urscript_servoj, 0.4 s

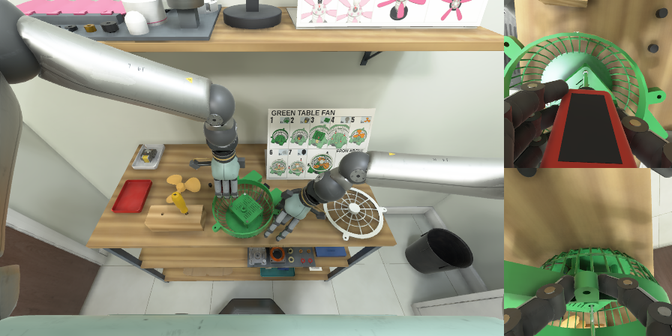R joints 81 51 -105 122 -45 -12 -13, 439 -89 90, 13 46 -88, -97 26 0, 13, tips 0 -17 144, 23 79 144, 0 13 146, -23 87 141. L joints 116 16 -123 109 -59 14 -1, 488 74 183, 2 2 -100, 100 0 2, 35, tips 0 25 144, 23 -25 147, 0 -28 145, -23 -24 146. Torso joints 779. Base. Head 0 50. Camera 131 -1 701, 64 0 -77, 0 -100 0
servoj([1.4107, 0.8892, -1.8376, 2.1231, -0.7778, -0.2096, -0.2289]) # right
rq_move(229) # right
set_thumb([0.000, -0.017, 0.144]) # right
set_index([0.023, 0.079, 0.144]) # right
set_middle([0.000, 0.013, 0.146]) # right
set_ring([-0.023, 0.087, 0.141]) # right
servoj([2.0208, 0.2828, -2.1543, 1.8941, -1.0323, 0.2466, -0.0142]) # left
rq_move(183) # left
set_thumb([0.000, 0.025, 0.144]) # left
set_index([0.023, -0.025, 0.147]) # left
set_middle([0.000, -0.028, 0.145]) # left
set_ring([-0.023, -0.024, 0.146]) # left
set_torso([0.779])
set_base([0.000, 0.000, 0.0000])
set_head([0.0010, 0.8736])

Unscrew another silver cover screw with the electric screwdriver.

servoj([1.4125, 0.8895, -1.8368, 2.1234, -0.7796, -0.2085, -0.2282]) # right
rq_move(255) # right
set_thumb([0.000, 0.011, 0.128]) # right
set_index([0.023, 0.079, 0.145]) # right
set_middle([0.000, -0.027, 0.118]) # right
set_ring([-0.023, 0.087, 0.142]) # right
servoj([2.0099, 0.2806, -2.1599, 1.8882, -1.0269, 0.2403, -0.0179]) # left
rq_move(214) # left
set_thumb([0.000, -0.018, 0.118]) # left
set_index([0.023, 0.002, 0.137]) # left
set_middle([0.000, -0.010, 0.140]) # left
set_ring([-0.023, 0.001, 0.137]) # left
set_base([0.000, 0.000, -0.0002])
